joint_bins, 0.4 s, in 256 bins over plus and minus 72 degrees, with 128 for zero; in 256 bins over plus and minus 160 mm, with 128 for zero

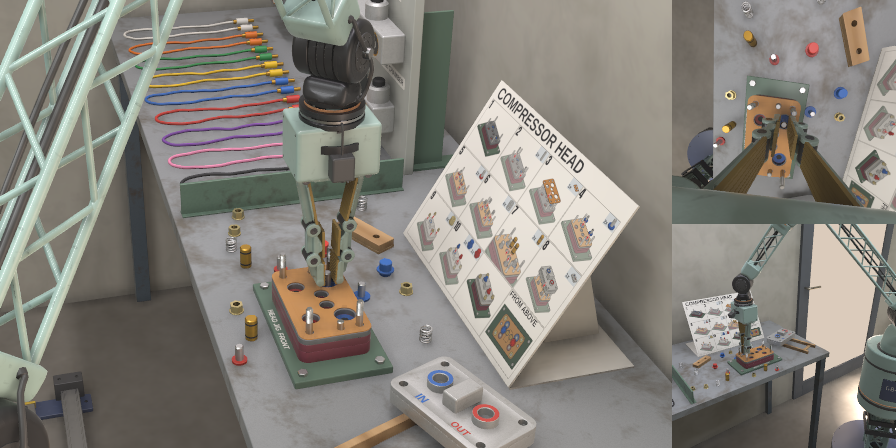R joints 83 39 106 0 34 -42, 123 -742 79, 0 0 -100, -65 -76 0, 15. Torso joints 99. Base. Camera -591 392 930, 45 -74 -50, -84 -54 3

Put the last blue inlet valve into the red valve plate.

128 126 128 128 130 128 37 128 128 128 128
